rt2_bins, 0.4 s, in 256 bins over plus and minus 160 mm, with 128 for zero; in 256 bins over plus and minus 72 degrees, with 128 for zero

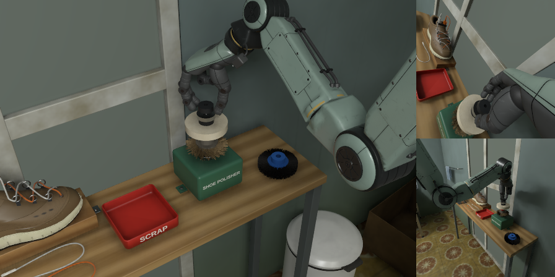R 638 14 225, 0 0 -100, 88 48 0, 42, tips 20 26 149, 31 86 150, 8 87 150, -13 49 74. Camera -111 525 827, 65 -45 -61, -58 -82 -2

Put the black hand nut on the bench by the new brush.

0 128 128 128 128 128 74 162 128 128 128 128 128 128 128 128 128 128 128 130
